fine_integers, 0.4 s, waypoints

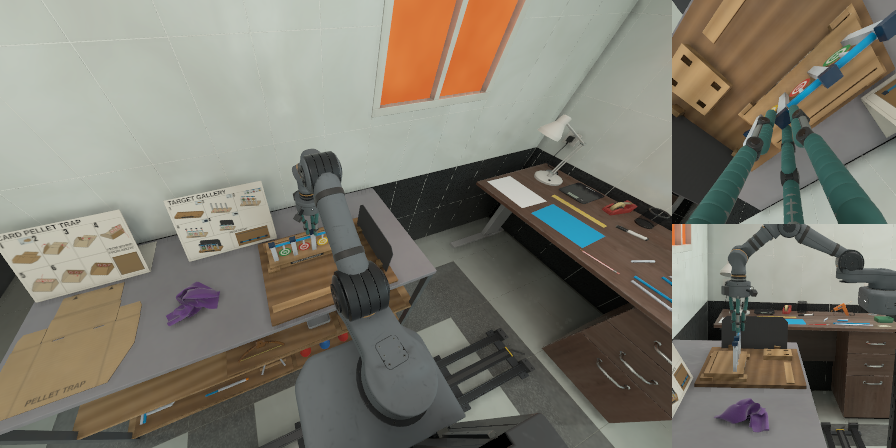R 669 20 175, 0 0 -100, -2 100 0, 25. Base. Camera 15 142 919, 64 -23 -73, -34 -94 0
66943,2029,17536,284,-31406,28,2534,0,0,0

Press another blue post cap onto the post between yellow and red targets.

66943,2029,16936,308,-31405,37,43,1,76,1
